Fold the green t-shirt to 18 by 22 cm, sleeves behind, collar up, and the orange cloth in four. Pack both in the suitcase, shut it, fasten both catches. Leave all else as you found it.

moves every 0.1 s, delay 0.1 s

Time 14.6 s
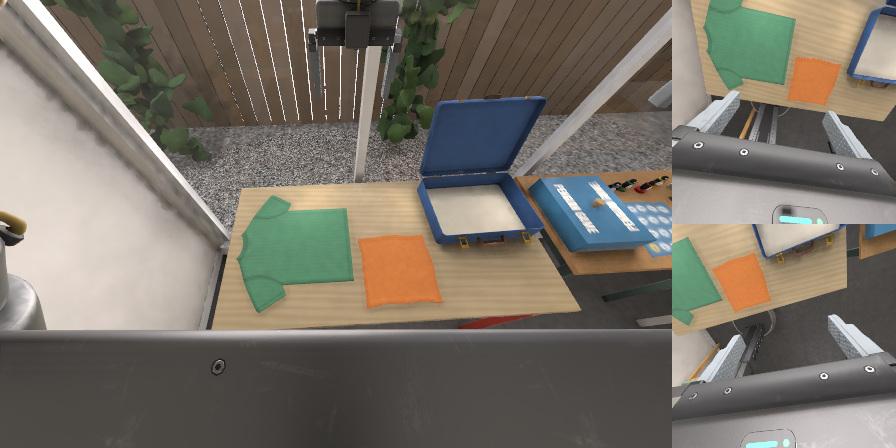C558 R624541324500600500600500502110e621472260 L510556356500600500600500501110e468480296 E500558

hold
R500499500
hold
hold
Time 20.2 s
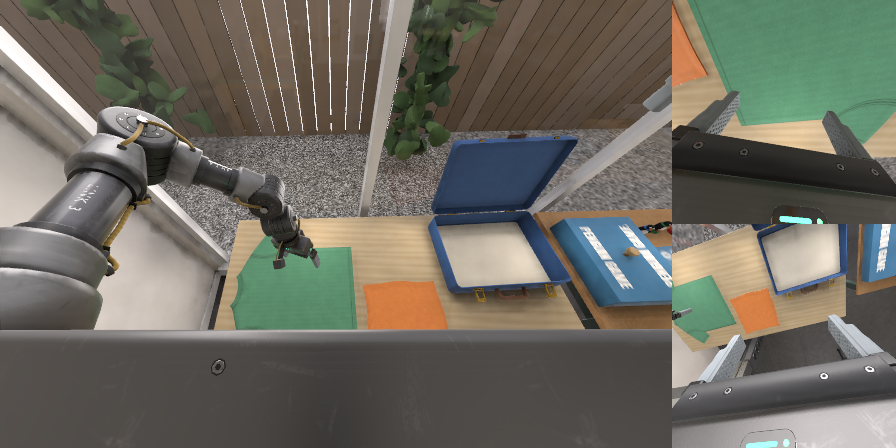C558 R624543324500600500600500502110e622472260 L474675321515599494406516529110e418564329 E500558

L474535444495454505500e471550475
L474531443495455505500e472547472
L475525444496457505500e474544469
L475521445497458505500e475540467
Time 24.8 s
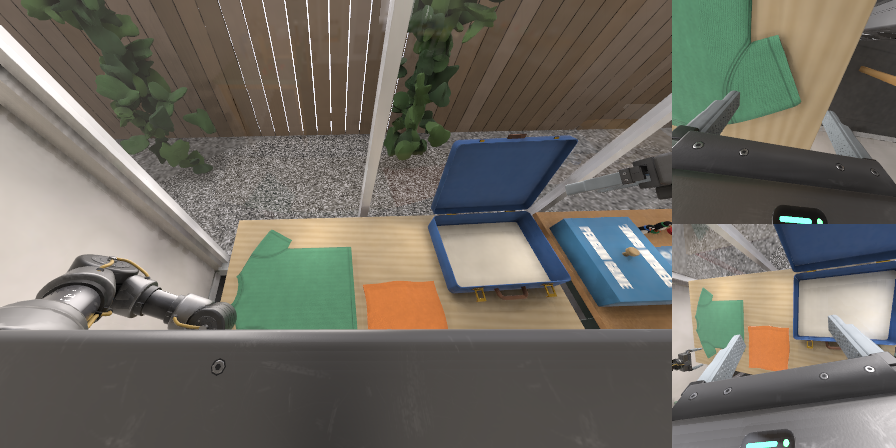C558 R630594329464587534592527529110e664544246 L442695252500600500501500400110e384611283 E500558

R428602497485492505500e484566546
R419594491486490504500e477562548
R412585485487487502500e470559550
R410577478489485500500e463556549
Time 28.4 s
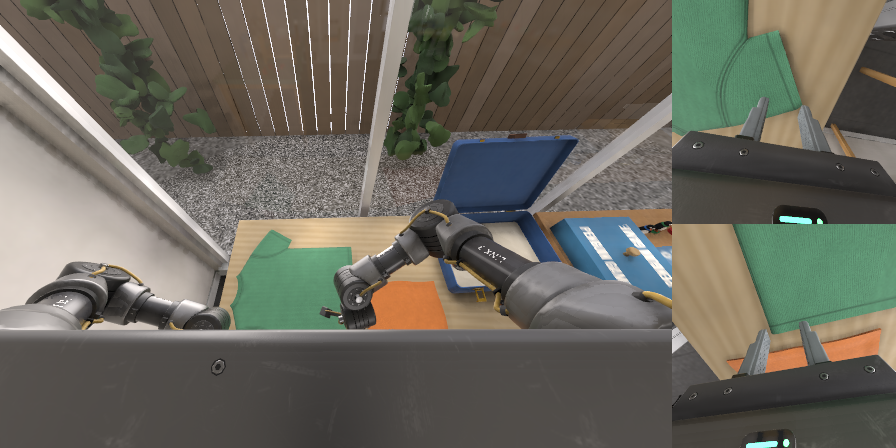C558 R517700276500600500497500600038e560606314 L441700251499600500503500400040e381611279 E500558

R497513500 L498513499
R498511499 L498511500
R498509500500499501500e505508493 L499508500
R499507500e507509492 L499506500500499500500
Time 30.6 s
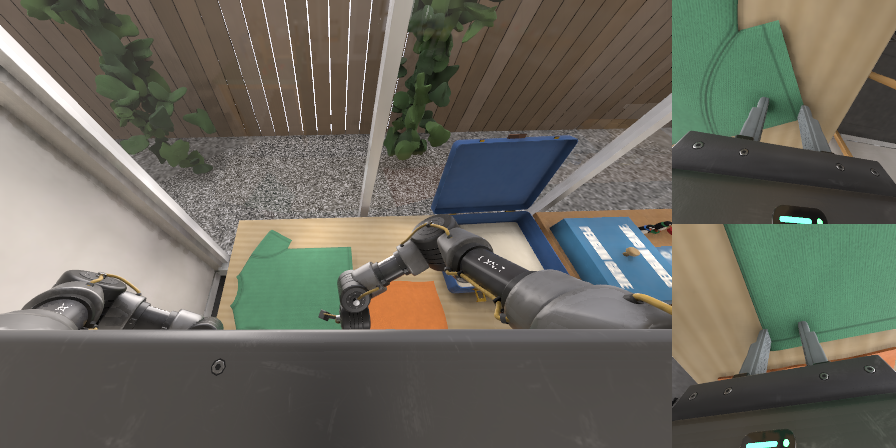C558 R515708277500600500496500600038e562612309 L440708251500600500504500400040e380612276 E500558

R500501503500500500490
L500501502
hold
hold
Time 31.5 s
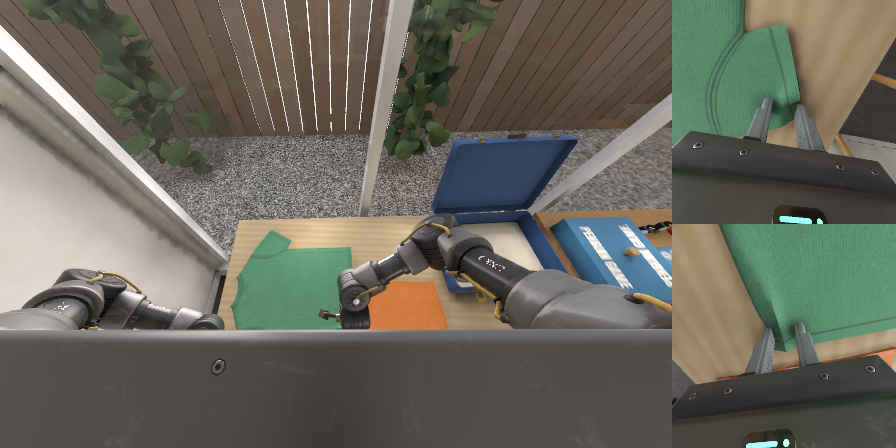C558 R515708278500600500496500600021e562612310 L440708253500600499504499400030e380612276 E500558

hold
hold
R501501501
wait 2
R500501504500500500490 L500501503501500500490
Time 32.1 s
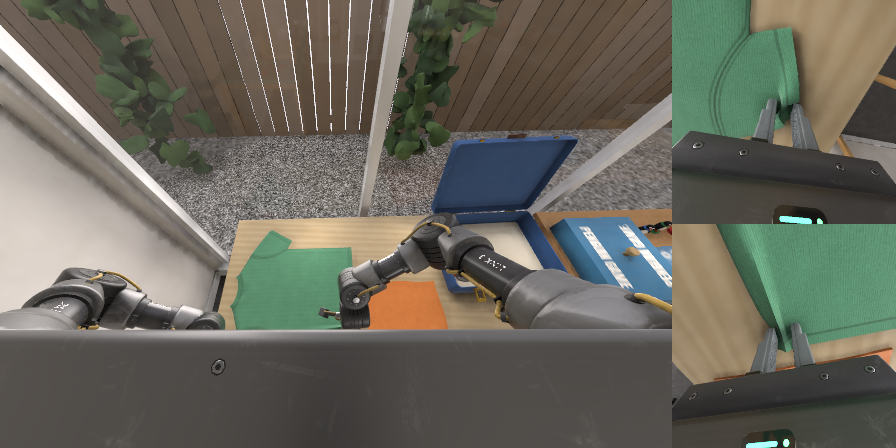C558 R515708279500600500496500600020e563611310 L440708254500600499504499400020e380612277 E500558

R500501506 L500501505
L500501505
hold
L500501502500500500497
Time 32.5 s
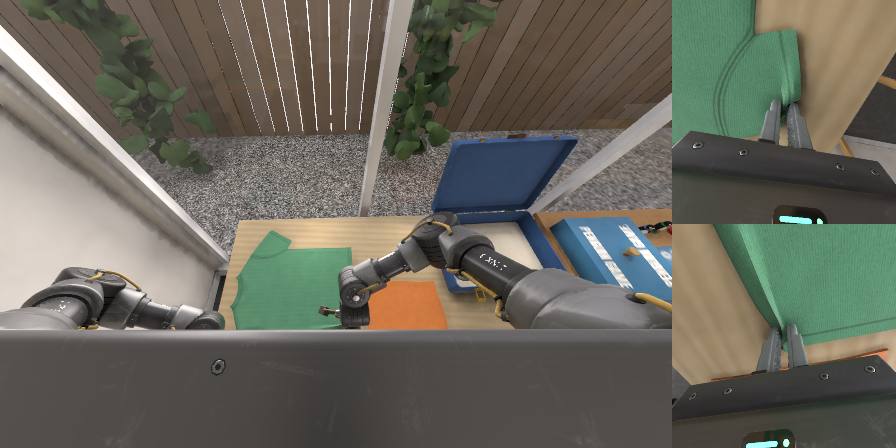C558 R515708280499600500496500600010e563611310 L440708255500600500504500400011e380612277 E500558

hold
L500501501500500500504
hold
hold
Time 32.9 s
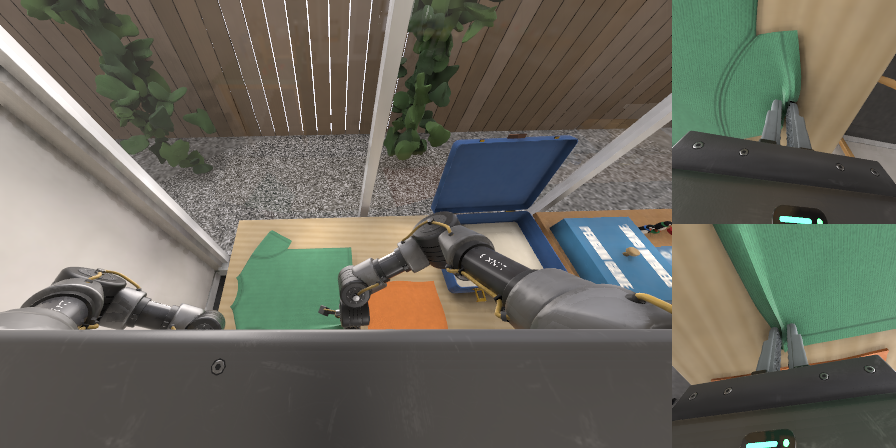C558 R515708280499600500496500600010e563611310 L440708255501600500504500400010e380611277 E500558

hold
R501501502500500499495 L500501502500500500495
R501501503500500499495 L500501503500500500495
R501501504500500500495 L500501503500500500495
hold
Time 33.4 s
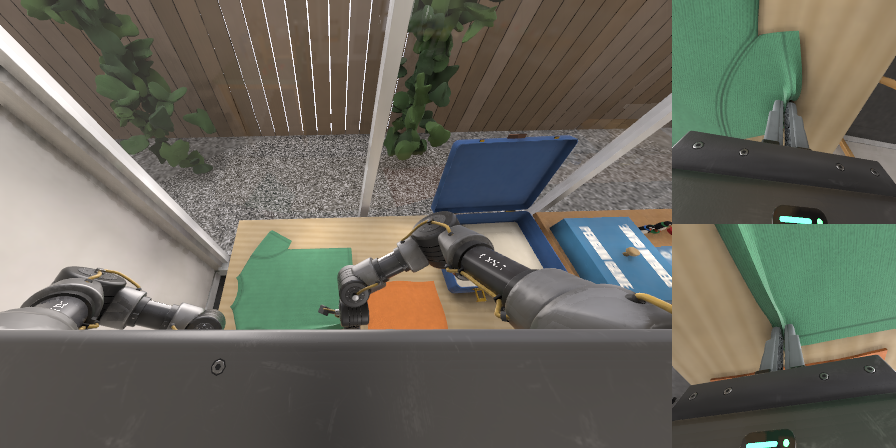C558 R515708280500600500496500600005e562611310 L440708255501600500504500400005e380611277 E500558

L500501502
hold
R500501501500500499490 L499501502500500501490
hold
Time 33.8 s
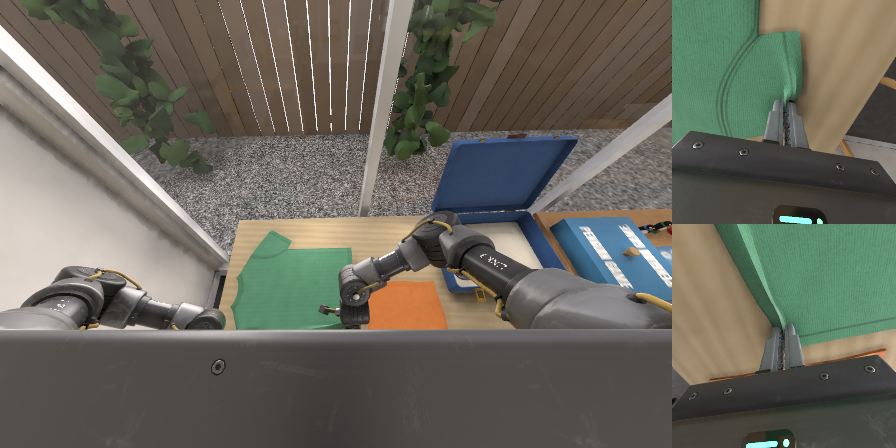C558 R515708281500600500496500600004e563611311 L440708255501600500504500400005e380611277 E500558

L500501501
hold
hold
R501498502499500500500 L500495503
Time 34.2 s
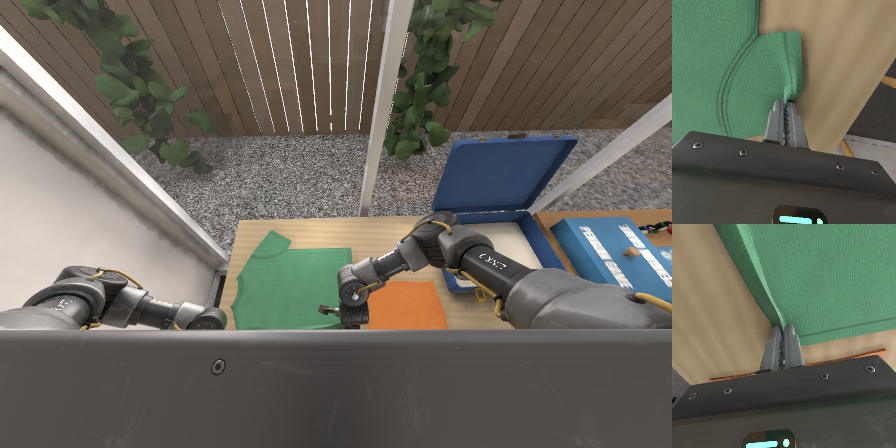C558 R515708281500600500496500600004e562611310 L440708255500600500504500400004e381612278 E500558

R501495503497500500500 L500489504499500500500
R500491504496500500500 L500483506498500500500
R500490503495500500500 L501480507497500500500
R500489503495500500500 L500478509497500500500
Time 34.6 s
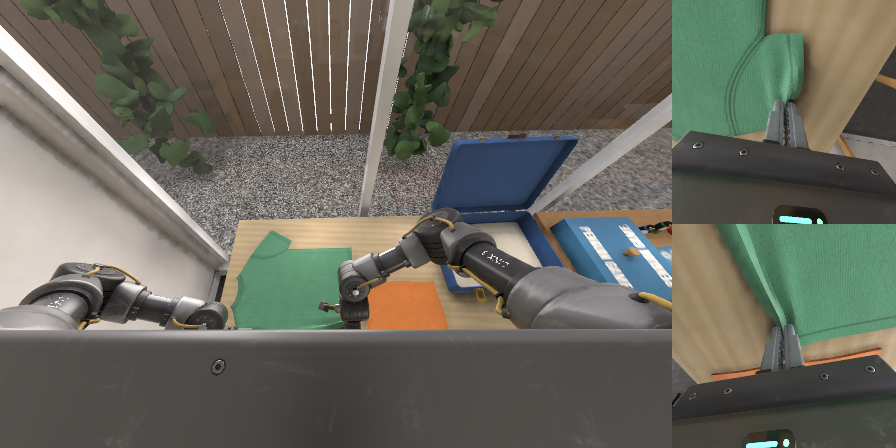C558 R515706281500600496496504600004e563609312 L440704257500600498504498400004e380610279 E500558

R501490504494500500500 L500477511497500500500
R500491505493500500500 L500477512496500500500
R500492505492500500500 L500477514495500500500
R500493506492500500500 L499477517494500501500
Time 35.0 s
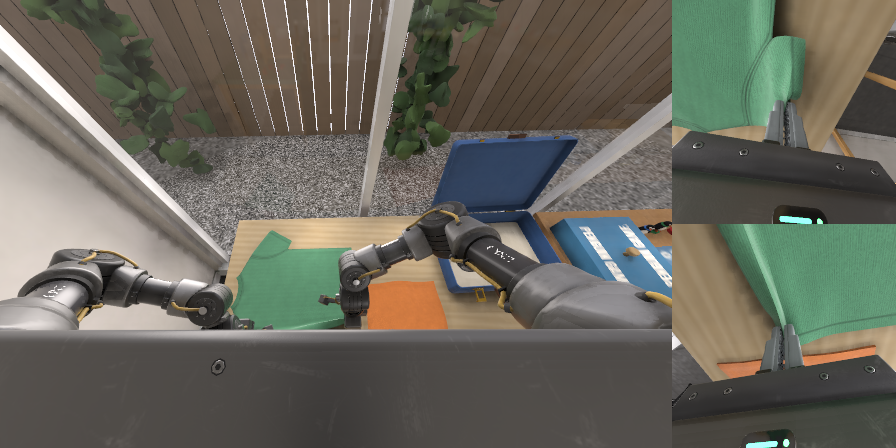C558 R515702283500599488495512599004e565606314 L440695261501600494504494400004e381606285 E500558

R500493507492500500500 L499478519493500501500e507479528
R500494506492500500500 L499478522493500501500e506477527
R500495506492500500500 L498480523492500501500e503476523
R500496506492500500500 L499483524492500500500e501479518
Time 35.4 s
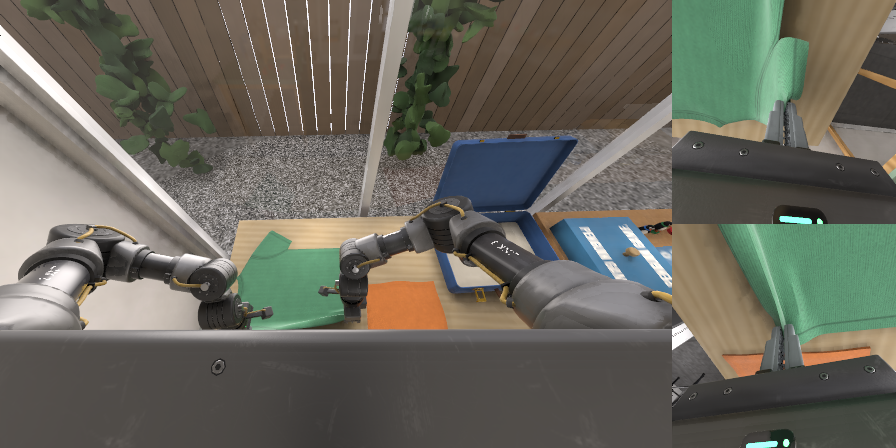C558 R515700285500598478495522597004e566604316 L439687269500599485504485401004e383599295 E500558

R500496506492500500500 L499487524492500500500e501481515
R500496506492500500500 L499490524493500500500e501484513
R500497506493500500500 L500492524493500500500e503485512
R500498505493500500500 L500494523493500500500
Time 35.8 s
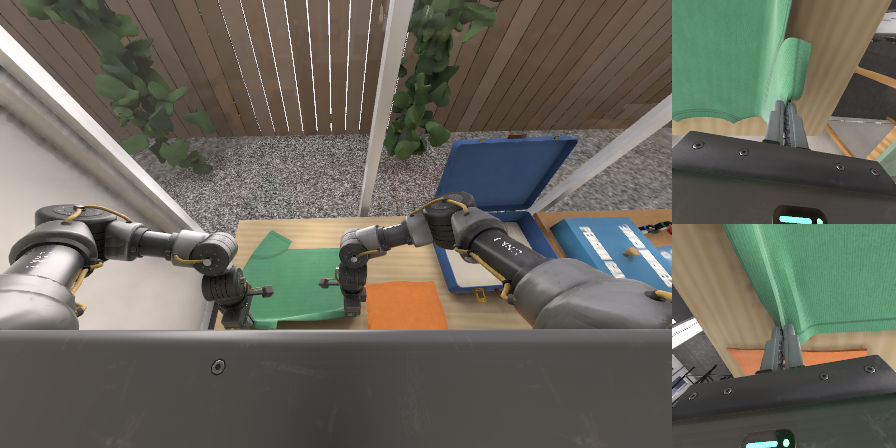C558 R515698288500595468495532595004e567602317 L439682278500597476504476403004e383591301 E500558

R499498504494500500500 L500496521493500500500
R500499503495500500500 L500497519494500500500
R500499503496500500500 L500498517496500500500
R500499502497500500500 L500499510497500500500
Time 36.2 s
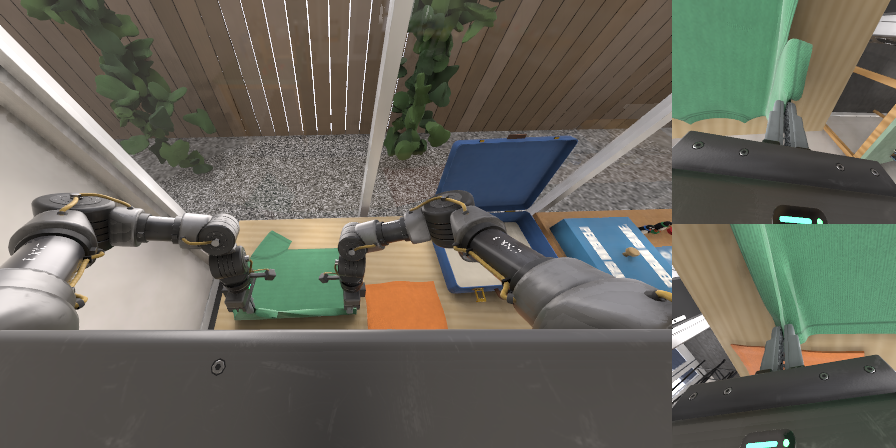C558 R515698289501592461495539592004e566601318 L439680287501594467504467406004e385587305 E500558

hold
R500500500
hold
hold
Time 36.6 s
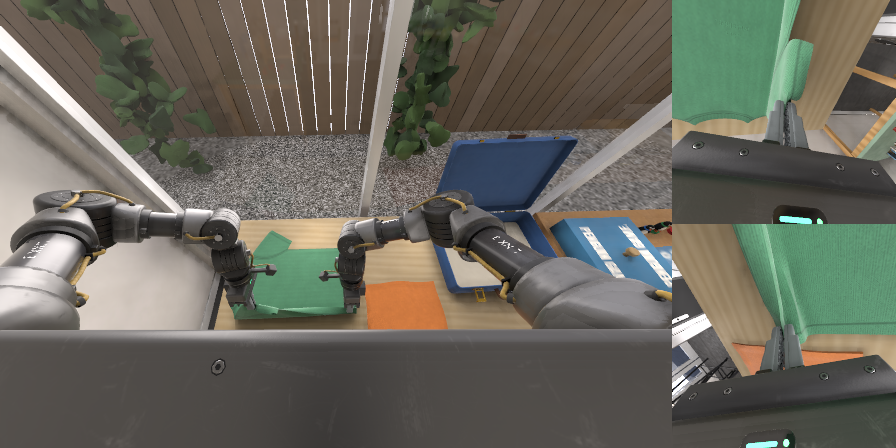C558 R515698290501591459496541591004e565601318 L439680288501594465504465406004e385587306 E500558

hold
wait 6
R500500501499500500500 L500500505499500500500
R500500502497500500500 L500501510497500500500
R500501504496500500500 L499503515496500500500
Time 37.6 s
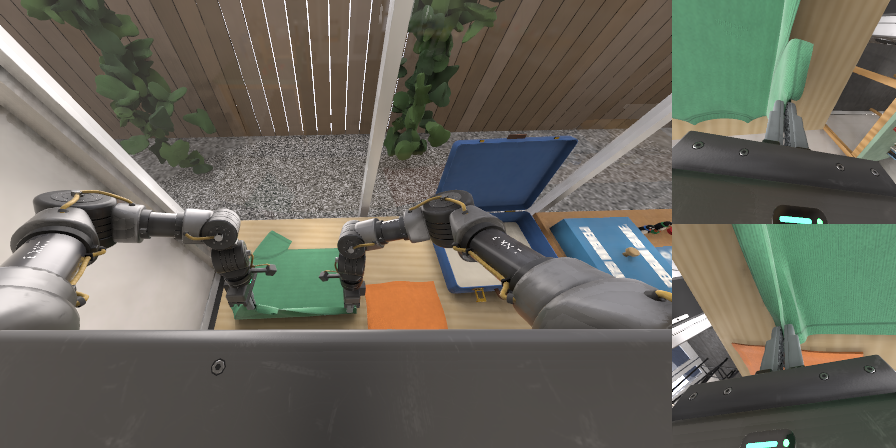C558 R515698290500591459496541591004e565601318 L439680288501594465504465406004e385587306 E500558

R500501505495500500500 L499504517495500500500
R500502505495500500500 L500505519495500500500
R500502505494500500500 L500506519494500500500
R500502505494500500500 L500508519494500500500e518497514
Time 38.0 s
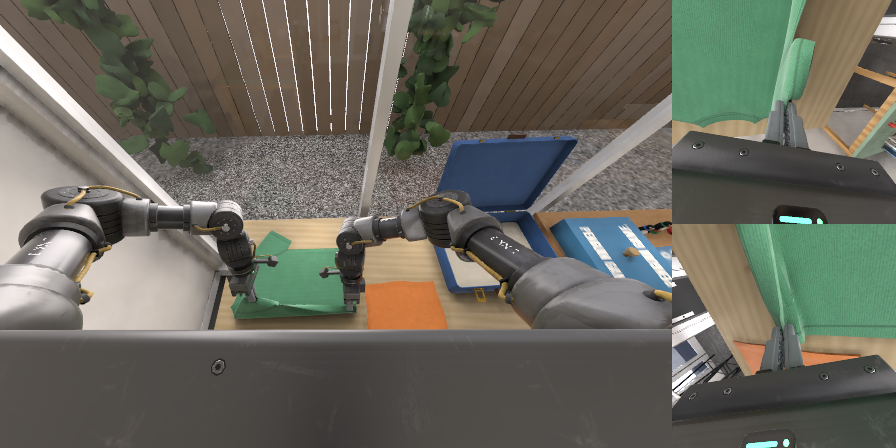C558 R515698291500589454496546589004e563601318 L438682294501591460504460409004e388586308 E500558

R500502505493500500500 L499509520493500500500e521495516
R500503505493500499500 L500511521494500500500e524498515
R500503505493500499500 L499514520493500500500e526504512
R500504505494500500500 L499517519494500500500
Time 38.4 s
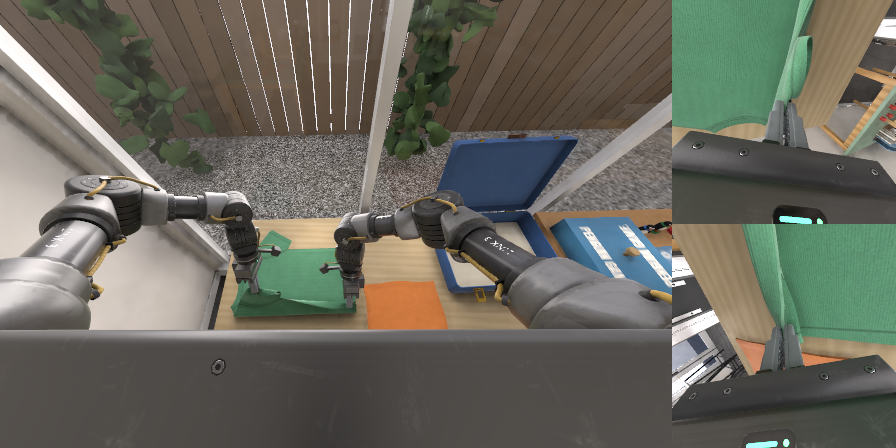C558 R515699293501584446496554584004e559601317 L438685302501588452504452413004e396585313 E500558

R500503504494500500500 L499518517493500500500
R501504504493500500500 L499519515494501500500
R500504504493500500500 L500520514494501501500
R500505504494500500500 L500520511495500501500
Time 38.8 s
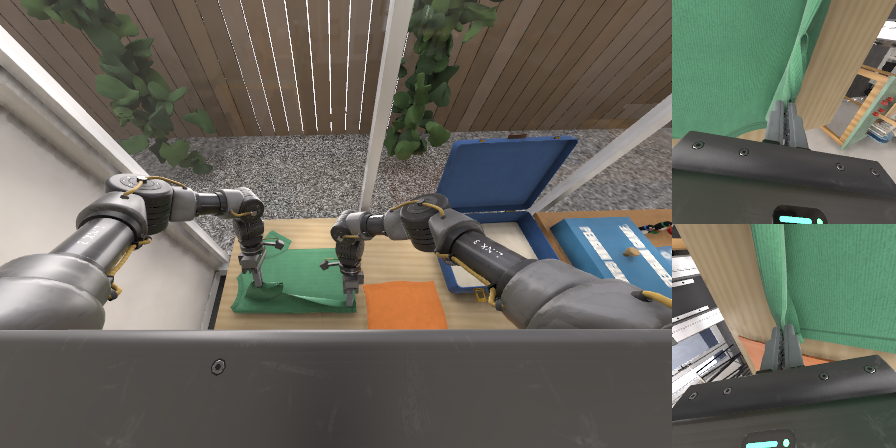C558 R515700295501579439496561579004e553602315 L438692309502583444504444417004e408590317 E500558

R500505503494500499500 L500518510495500500500
R501506502494500499500e468505485 L499518508496500500500
R499506503495500500500e470505484 L499517506497500500500
R499506504e479504487 L499517504497500501500
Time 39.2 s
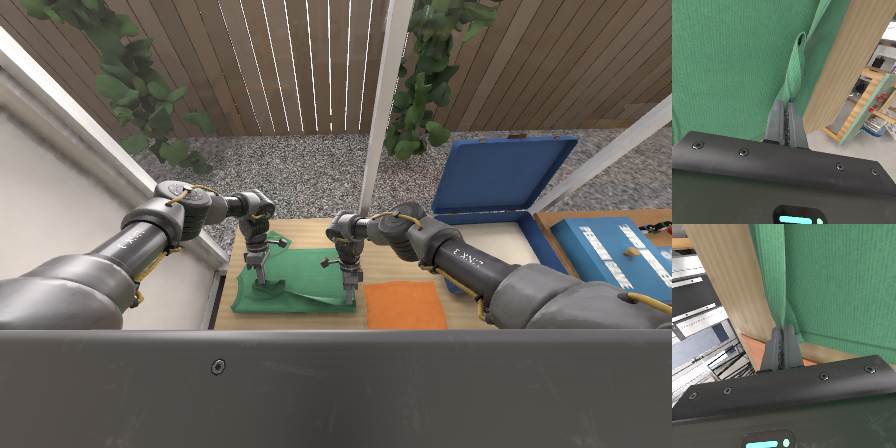C558 R515702296501574432497568574004e541604310 L437699312501579438504438422004e423597318 E500558

R499505503498500500500e486503490 L500513505
R500503501498500500500e494502495 L502507505
hold
R500500500 L500501500
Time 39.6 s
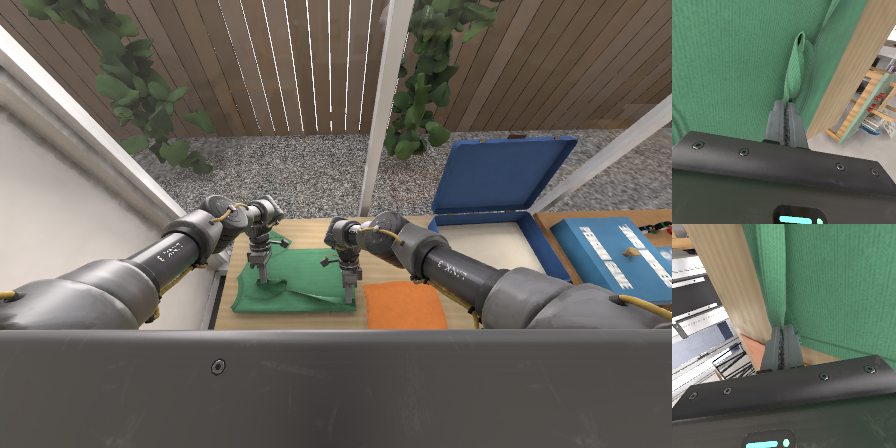C558 R514704298501571430496570571004e535605307 L437704314501577436504436423004e438604315 E500558

hold
hold
hold
R501499500501500500515 L500499499500500500515
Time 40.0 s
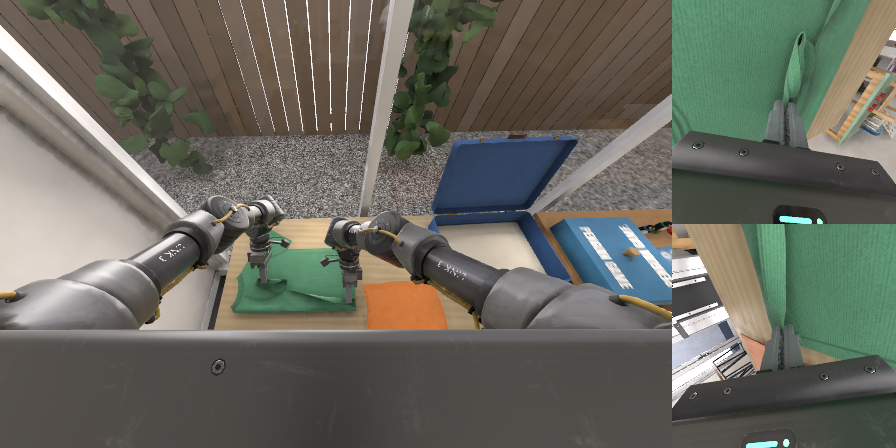C558 R515704298501571430496570571004e535605307 L437704314501577436504436423004e439604314 E500558

R500498500501500500512 L500498499501500500512e487493505
R500498500501500500500 Le487492505
hold
R500500500
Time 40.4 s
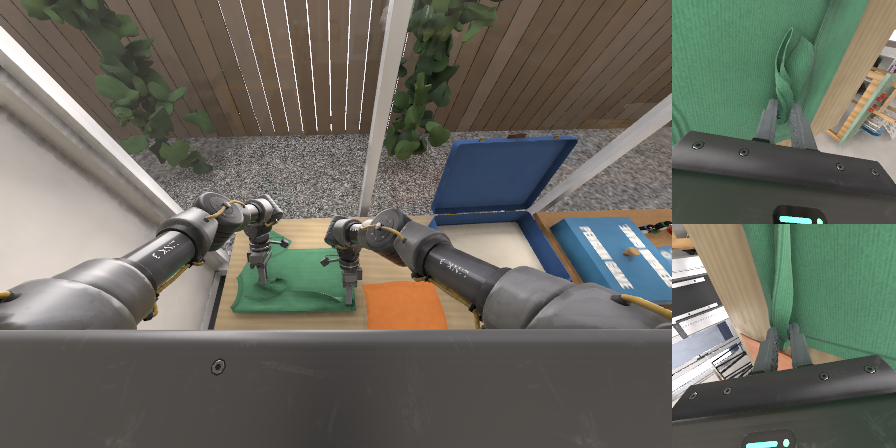C558 R514704298501572430496570572016e536605308 L437704314501577437504437423016e435602316 E500558

hold
hold
hold
hold
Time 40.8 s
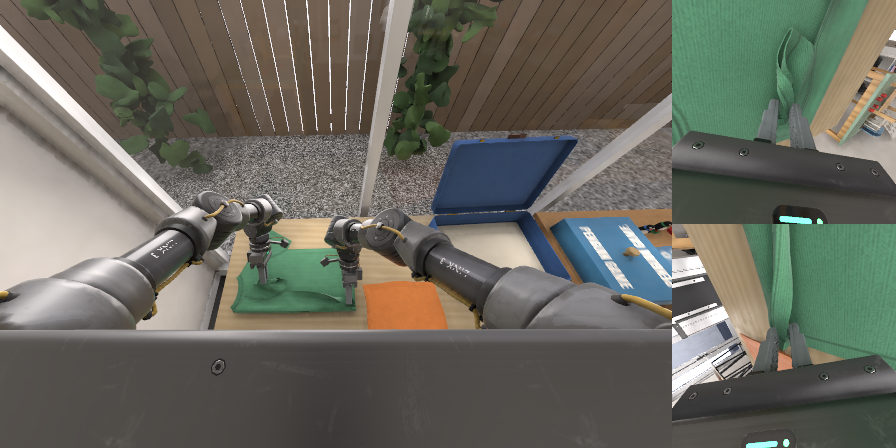C558 R514704298501572431496569572016e536605308 L437704314501577437504437423016e435602316 E500558

hold
hold
R501500500503500500500 L500500501502500500500
R501501502505500500500 L500500503504500500500
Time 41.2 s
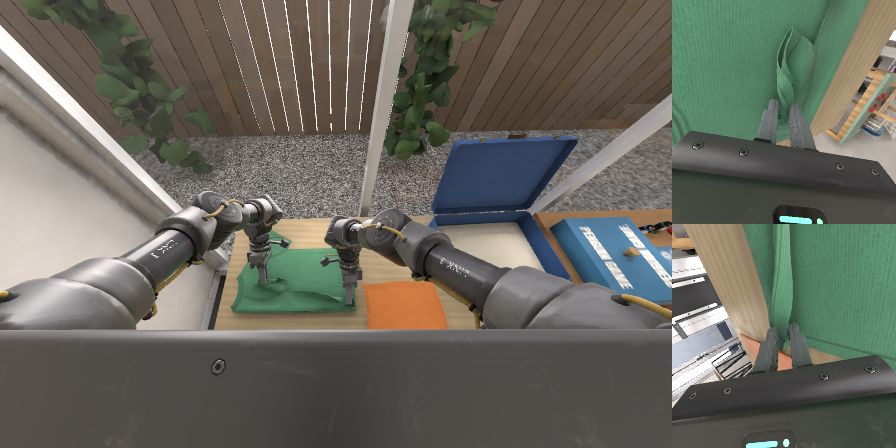C558 R514704298501572431496569572016e536605308 L437704314501577437504437423016e435602316 E500558

R501501504507500500500 L499501505506500500500
R500500506508500500500 L500501506507500500500
R499500507509500500500 L500501507508500500500
R499500509510500500500 L500500508509500499500
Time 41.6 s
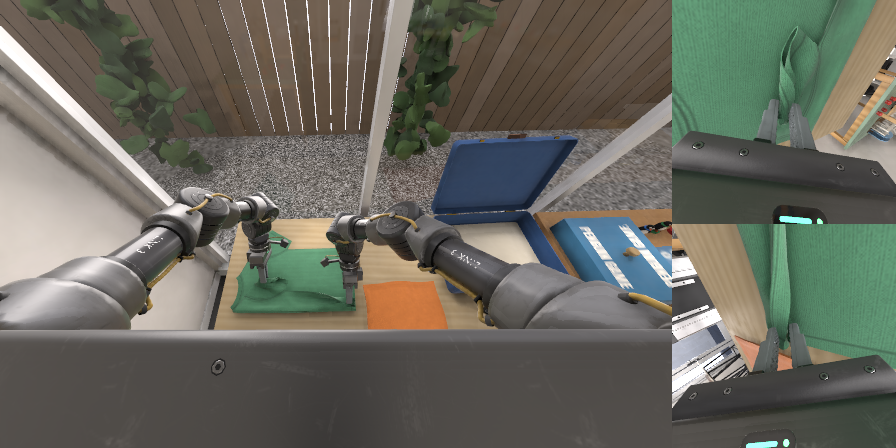C558 R515704299501577437496563577016e543603312 L437704316500582442504442419016e428599317 E500558

R500501510511500500500 L500500509510500500500
R500500511512500501500 L500500511510500500500
R500500512512500501500 L501500512511500500500
R500500514512500501500 L500500513511500499500
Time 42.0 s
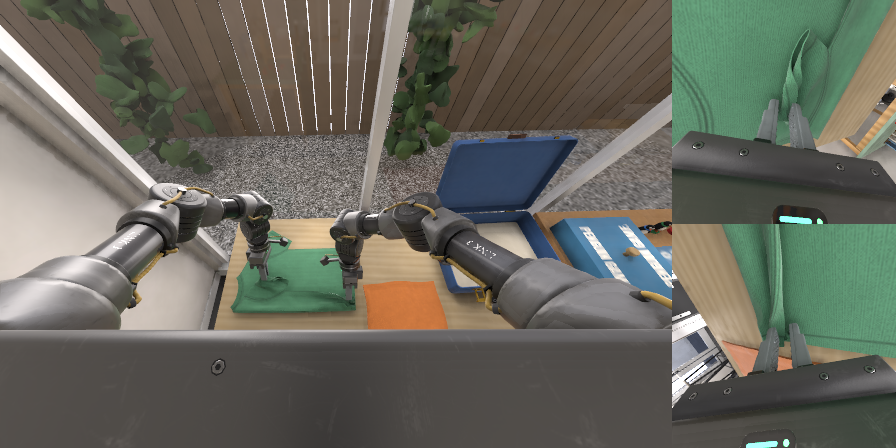C558 R514704303501587450496550587016e553600317 L437704320500589454504454411016e416595317 E500558

R500501516512500500500 L499500514511500500500
R499500517513500500500 L499500516511500500500
R499497518513500500500 L499498517511500500500
R500493520513500500500 L499495517511500500500
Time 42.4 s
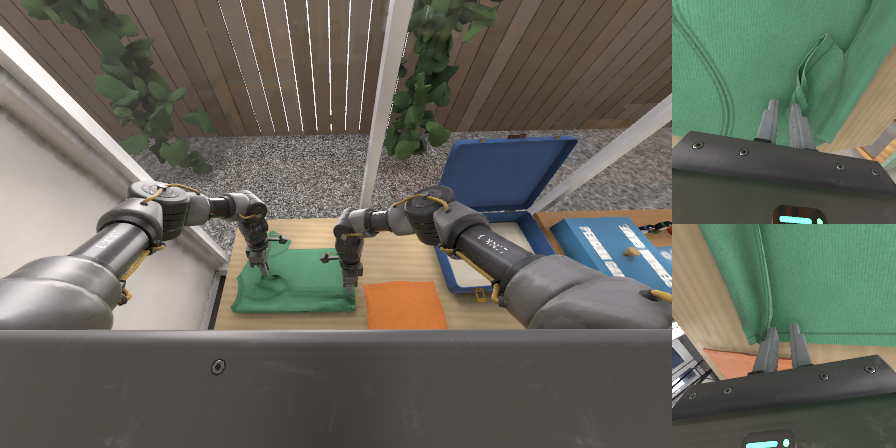C558 R514705308500593463496537593016e556599319 L437704325500594466504466406016e411593316 E500558

R500488521513500500500 L499490517511500500500
R499485522512500500500 L499485517511500500500
R499484522511500500500 L499483517510500500500
R500486522510500500500 L499484517509500499500
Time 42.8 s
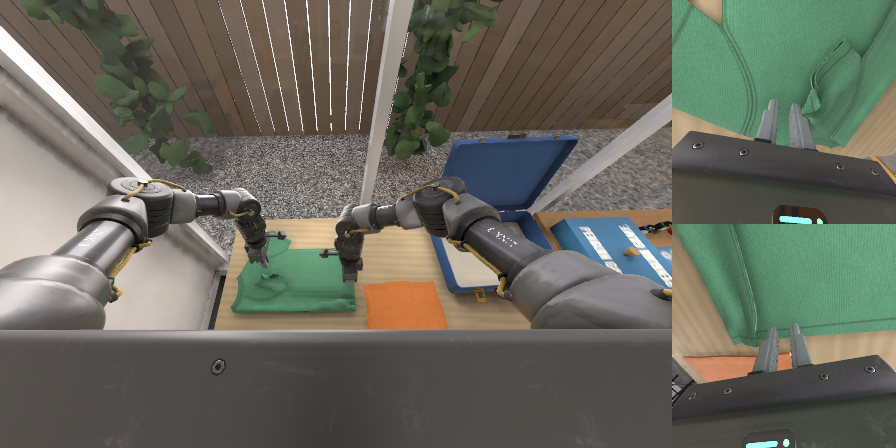C558 R514701316500598479496521598016e560594322 L436701331500598480504480402016e405590316 E500558

R500488521509500500500 L499487516508500500500
R500490520508500500500 L499488515508500500500
R499491518507500500500 L499489514507500500500
R500492517506500500500 L499490513506500500500
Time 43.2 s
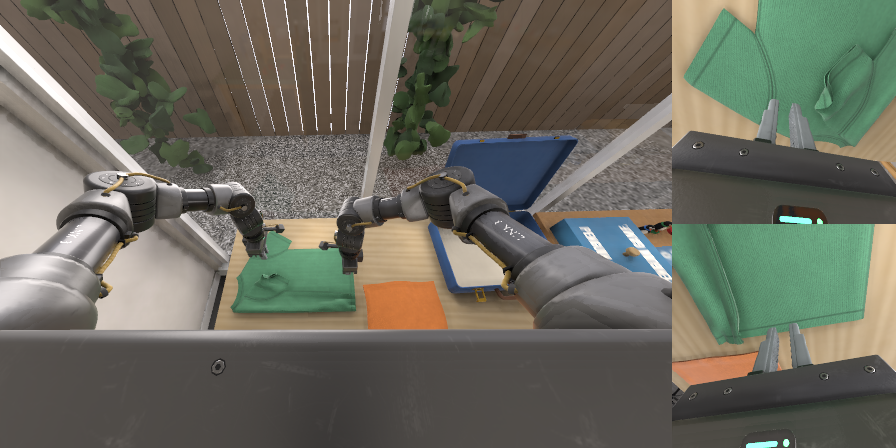C558 R514696324500600491496509600016e562590324 L436695338500600491504491400016e400585316 E500558

R499493516506500500500 L499492512505500500500
R500495514505500500500 L500493510505500500500
R500497509 L500496506
L500498503
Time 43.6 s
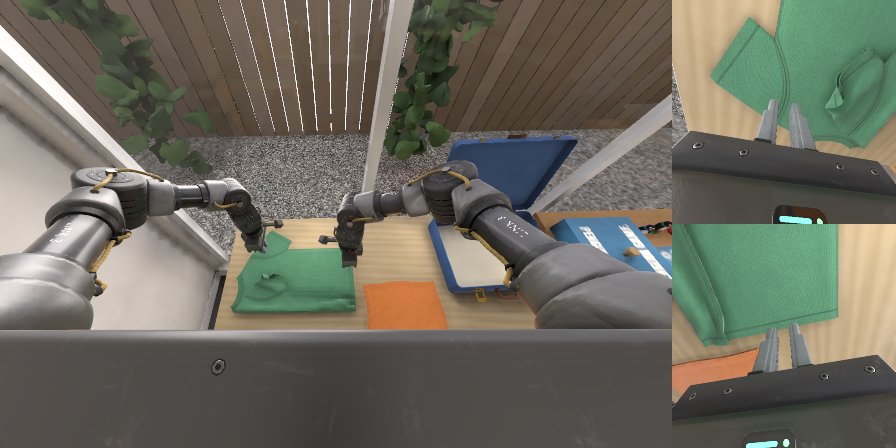C558 R513693331500600499496501600016e562588325 L436692342500600499504499400016e398583316 E500558

hold
hold
hold
R500501504500500500516 L500500506500500500518
R499502510 L500501513
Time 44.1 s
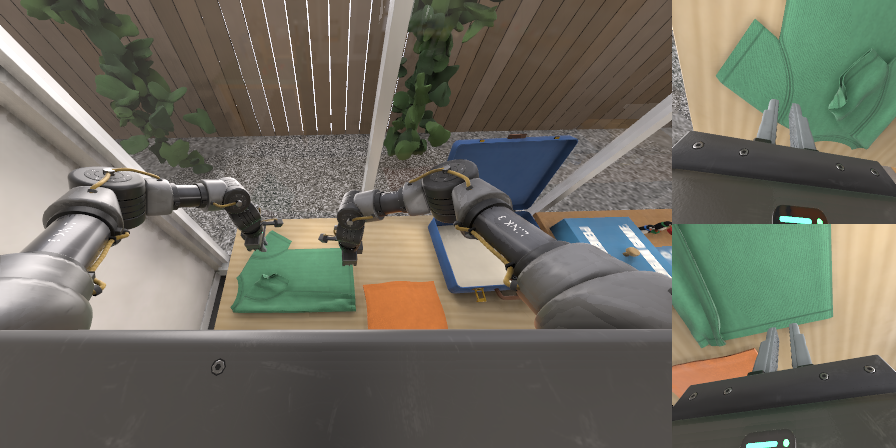C558 R513693332500600500496500600016e562587325 L436692343500600500504500400016e397583315 E500558

R499504515 L500503519
R499505517 L500505521
R499507517 L499507522
R500508517 L499509523
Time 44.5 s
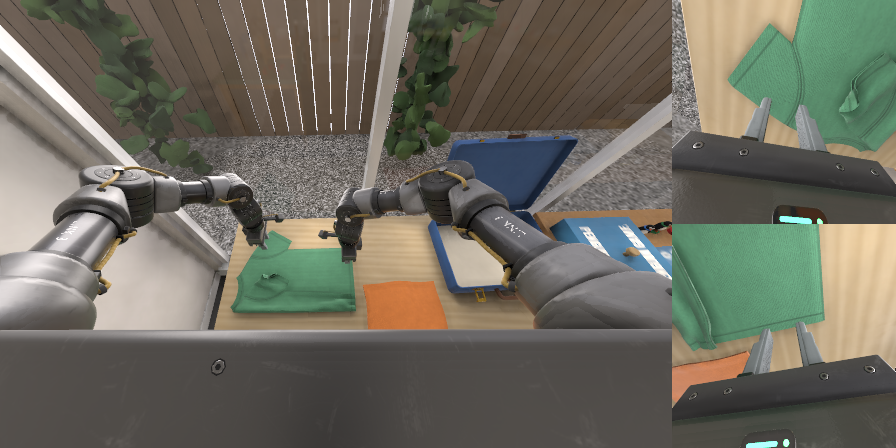C558 R513694336500600500496500600032e560588325 L435693349500600500504500400034e401583317 E500558

R500510515 L499511522
R499512514 L499513521
R499513512 L499514518
R499513510 L499514516
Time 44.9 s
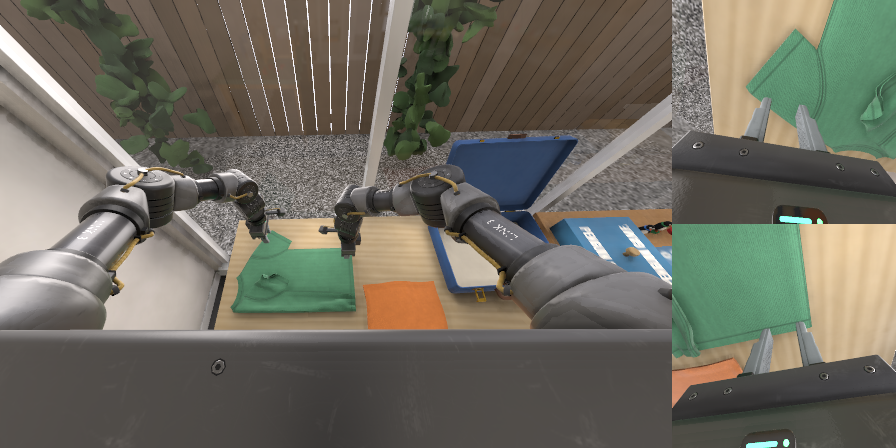C558 R513698343500600500496500600032e556590323 L435697358500600500504500400034e410587319 E500558

R499514508 L499515514
R499515505 L499516511
R500514504 L500517507
R500511503 L500514506
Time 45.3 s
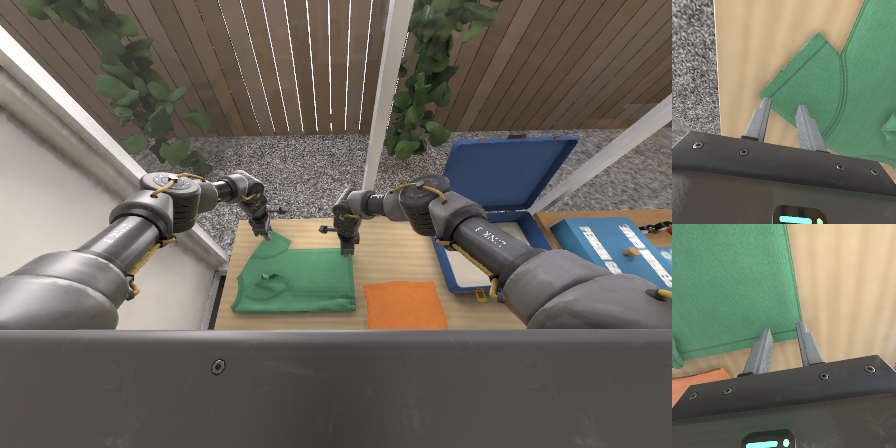C558 R512703346500600500496500600032e551594320 L434703363500600499504499400034e420592320 E500558

R500509502 L500511504
R499507500 L500508502
R500506500 L500506500
R500505499 L500505500
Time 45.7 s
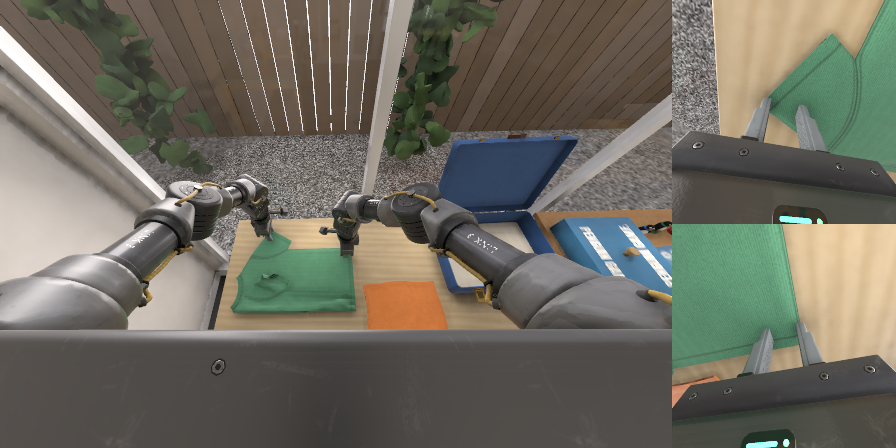C558 R512707347500600500496500600032e548597318 L434707365500600500504500400034e428597318 E500558

hold
hold
hold
R500501498500500500490 L500501497500500500490
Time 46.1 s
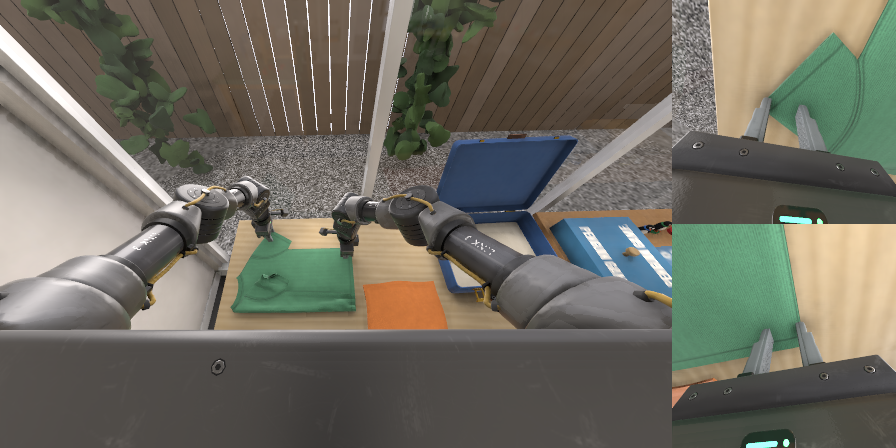C558 R512708347500600500496500600032e547598317 L434709365500600500504500400034e430598318 E500558

R500501496 L500501494500500500490
R500501496 L500501495500500500490
R501501498 L500501498500500500494
hold
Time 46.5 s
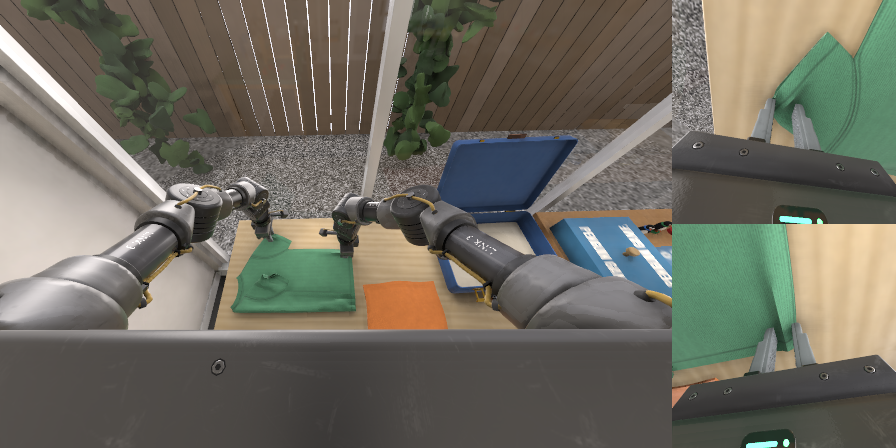C558 R512708346500600500496500600021e548597318 L434709364500600500504500400024e427597318 E500558

L500501499
hold
hold
L500501500
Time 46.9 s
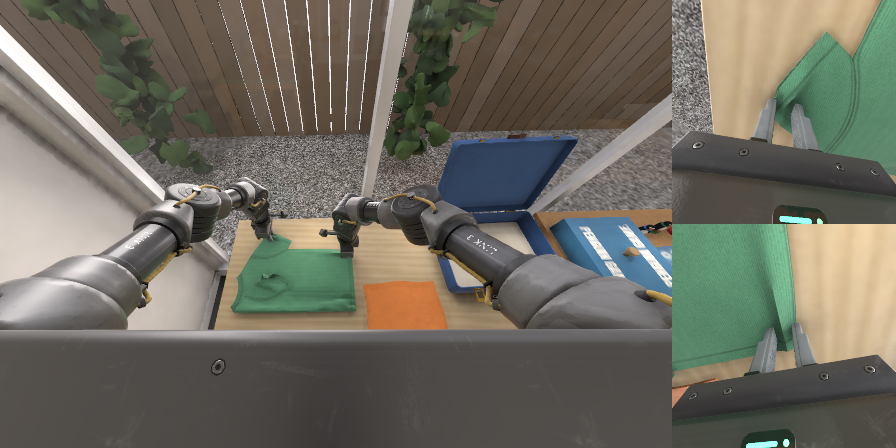C558 R512708346500600500496500600021e548597318 L434709363500600500504500400021e426597318 E500558

hold
hold
R501501497500500500490 L500501497500500500490
R501501495 L500501495
R500501495
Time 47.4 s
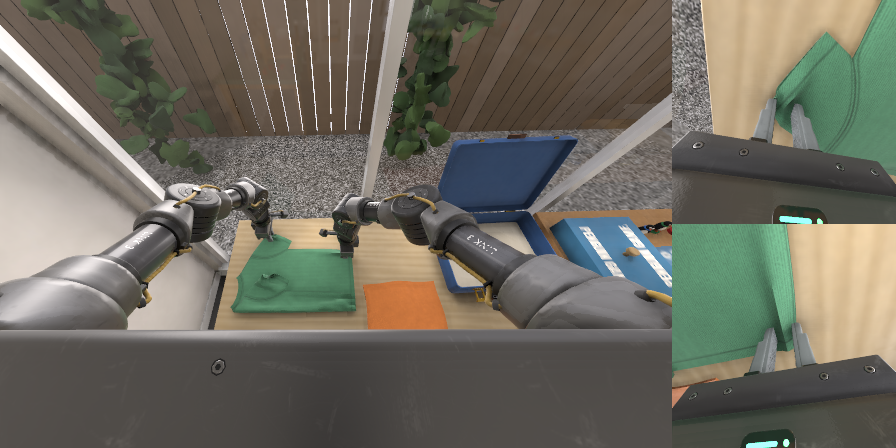C558 R512708345500600500496500600021e549597318 L434709363500600500504500400021e426597318 E500558

R500501498500500500497
L500501499500500500497
R500501500500500500503
L500501500500500500503
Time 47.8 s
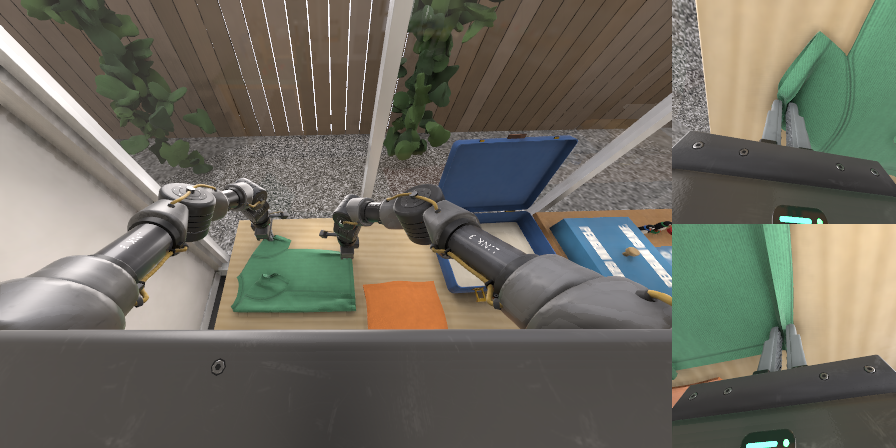C558 R512708344500600500496500600008e550597318 L434709362500600500504500400008e424597318 E500558

hold
hold
hold
hold
R500501498500500500495 L499501498500500500495
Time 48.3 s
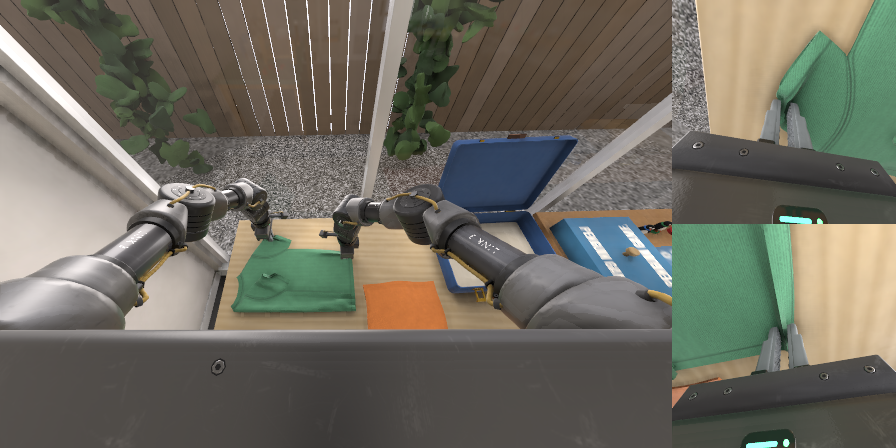C558 R512708344500600500496500600011e550597318 L434709362500600500504500400010e424597318 E500558

R500501497500500500495 L499501497500500500495
R500501497500500500495 L500501497
hold
L500501499
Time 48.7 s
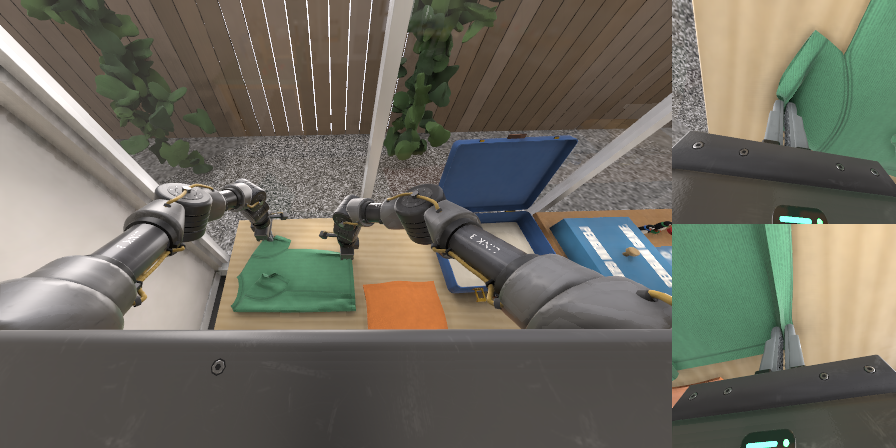C558 R512708344500600500496500600005e550597318 L434709361500600500504500400004e422597318 E500558

hold
R500501499500500500490
hold
hold
hold
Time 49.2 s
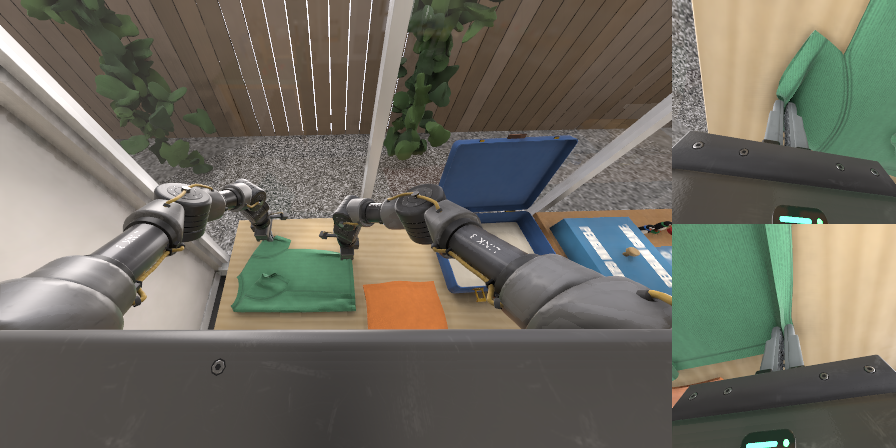C558 R512708343500600500496500600004e550597318 L434709361500600500504500400004e422596318 E500558

hold
R500498498501500500500e507502500 L500496498
R500494497503500500500 L500490496501500500500
R501491497504500500500 L499484495502500500500
R500489497505500500500 L499480493503500500500
R500489496506500500500 L500478491503500500500
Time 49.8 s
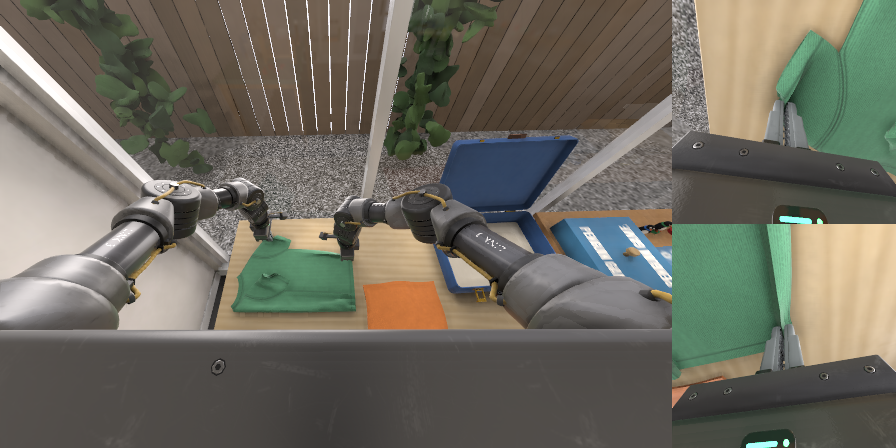C558 R512707342500600503496497600004e554597319 L434706360500600501504501400004e416594318 E500558

R500489494507500500500 L500478489503500500500
R501490494507500500500 L500479488503500500500
R500491494508500500500 L500479487503500500500
R500492494508500500500 L500479484504500500500
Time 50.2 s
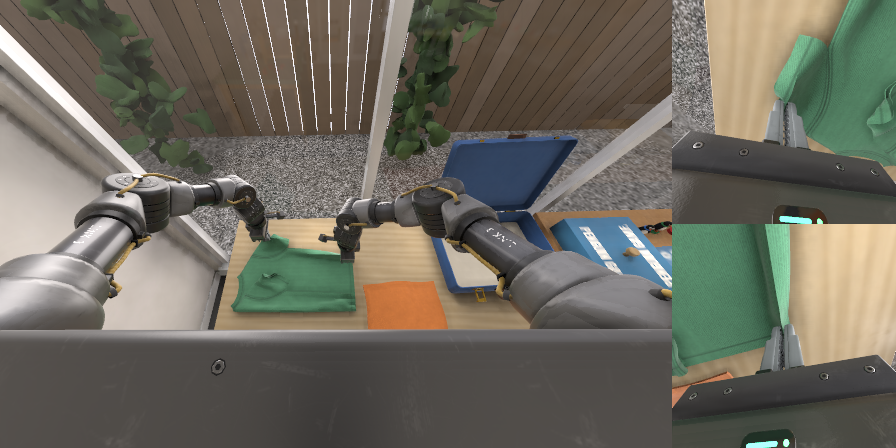C558 R512702341500599512496488599004e560595321 L434697356500600506504506400004e404588317 E500558

R500493493509500500500 L500479483506500500500e473486493
R500494493509500500500 L500480480507500500500e473487491
R500496493509500500500 L501481478507500500500
R501497494509500500500 L501484477507500499500
